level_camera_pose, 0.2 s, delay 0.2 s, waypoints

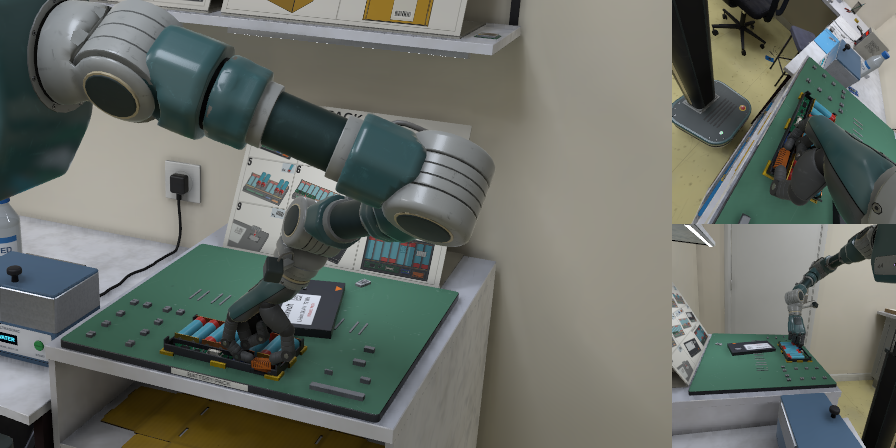R -75 655 1200, 18 98 -10, -91 20 36, 15, tips 17 25 107, 17 66 108, 6 45 63, -10 42 56, -22 42 51. Base. Camera 677, 2 34 94, 100 -4 0
R481664550518598490409520536015t500500500i500500500m500500500r500500500l500500500 B500500500

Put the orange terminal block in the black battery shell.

R481664550517598490409520536017t500498500i500501500r500499500l501499501
